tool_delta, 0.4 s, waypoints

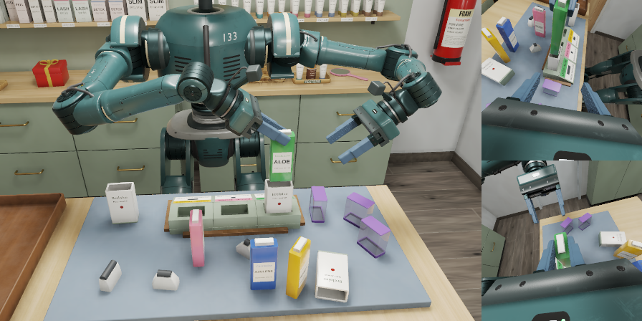R 84 391 735, 82 57 5, 6 0 -100, 24. L 217 445 778, -79 61 -9, -11 0 99, 80. Base. Camera 640, 0 52 85, 100 0 0

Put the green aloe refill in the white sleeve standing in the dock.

R492500503501500499496 L500500500500500500500 B500500500
